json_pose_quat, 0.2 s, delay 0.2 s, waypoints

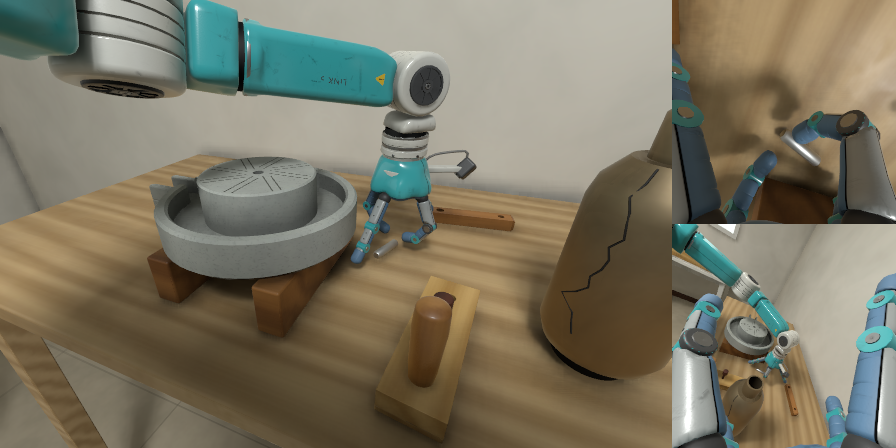R 432 -190 412, 10 99 -11, 96 -12 -26, 126, tips 0 -73 123, 92 0 112, 0 72 123, -92 0 112. L 571 160 18, 2 1 -100, -27 -96 -1, 24, tips 0 19 111, 96 0 109, 0 -18 111, -90 0 114. Base. Head 28 28. Camera 158 43 262, 78 41 -47, 47 -88 0
{"right": {"position": [0.432, -0.190, 0.412], "rotation": [0.510, -0.614, -0.422, -0.429], "gripper": 0.126, "thumb": [0.000, -0.073, 0.123], "index": [0.092, 0.000, 0.112], "middle": [0.000, 0.072, 0.123], "ring": [-0.092, 0.000, 0.112]}, "left": {"position": [0.571, 0.160, 0.018], "rotation": [0.004, -0.991, 0.137, -0.011], "gripper": 0.024, "thumb": [0.000, 0.019, 0.111], "index": [0.096, 0.000, 0.109], "middle": [0.000, -0.018, 0.111], "ring": [-0.090, 0.000, 0.114]}, "base": [0.000, 0.000, 0.000], "head": [0.487, 0.487]}

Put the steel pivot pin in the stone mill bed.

{"right": {"position": [0.432, -0.190, 0.413], "rotation": [0.510, -0.614, -0.423, -0.429], "index": [0.093, 0.000, 0.112], "ring": [-0.093, 0.000, 0.112]}, "left": {"position": [0.572, 0.163, 0.016], "rotation": [0.000, -0.992, 0.128, 0.003], "index": [0.097, 0.000, 0.108], "ring": [-0.095, 0.000, 0.110]}, "head": [0.485, 0.487]}
